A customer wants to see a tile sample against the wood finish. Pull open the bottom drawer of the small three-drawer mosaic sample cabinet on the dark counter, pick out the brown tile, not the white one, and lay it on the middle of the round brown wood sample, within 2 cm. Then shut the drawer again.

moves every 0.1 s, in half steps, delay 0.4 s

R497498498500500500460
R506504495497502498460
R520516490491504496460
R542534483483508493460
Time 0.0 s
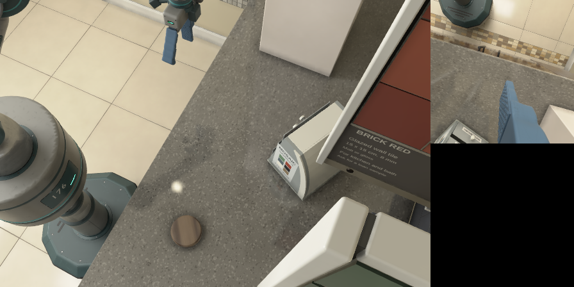C566 R477725432500600501545500590090e401626387

R560550474475512490478
R574560469470514483500
R581562467468514479500
R581562467468512477500
R581562467470512473500
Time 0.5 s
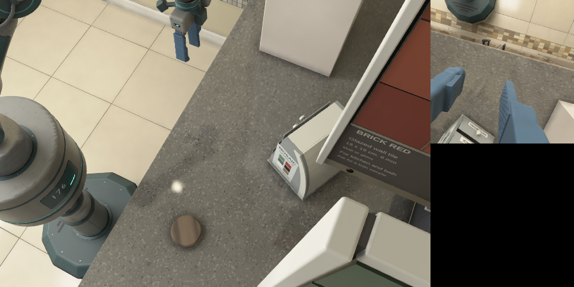C566 R484730430503600492548506587044e405629390

R582562468471512472500
R582560468471512469500
R582562468472510467500
R581560469476508465500
R581560469480508463500
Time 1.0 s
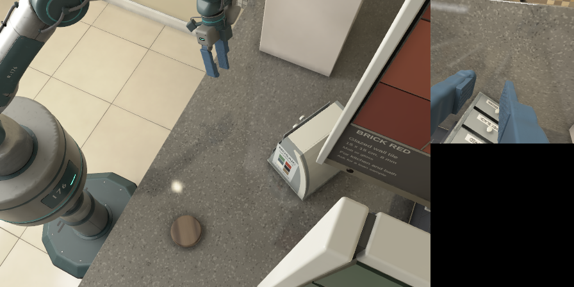C566 R505747421517592464561519577036e419646399

R581560469481506462500
R583562466481506462500
R584562462484506461500
R578562453490506466500
R568558446495506472500
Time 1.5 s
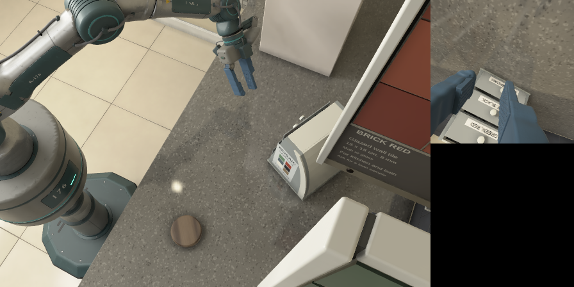C566 R527764413535574443573516567036e431669406

R552544449498504482500
R533530457
R516512474
R504502488
hold
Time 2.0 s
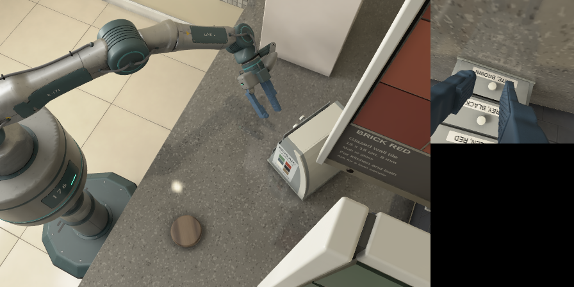C566 R548780402548557434580502560036e440699406

hold
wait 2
R495496497
R492494497
hold
R494494498
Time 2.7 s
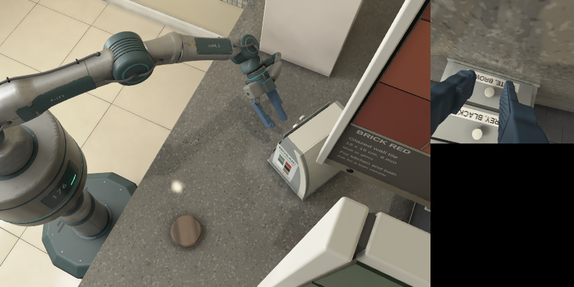C566 R551784398550556434580500560036e442707403

hold
hold
R504500484500500500490
R512506469
R519510457
R520510458
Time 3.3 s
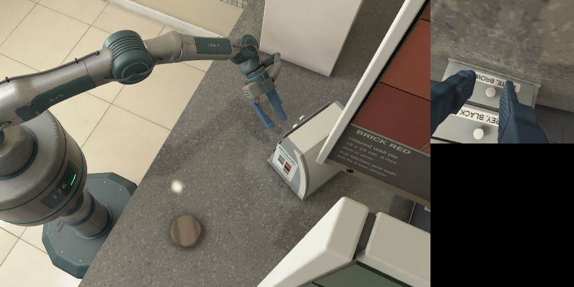C566 R551783397550556434580500560036e442706403

R517506463
R510500473
R502496484
hold
R496498495500500500484
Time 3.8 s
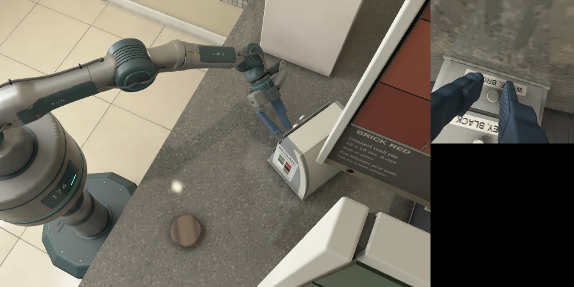C566 R555786390550556434580501560026e443710398

hold
hold
R494496498
hold
hold
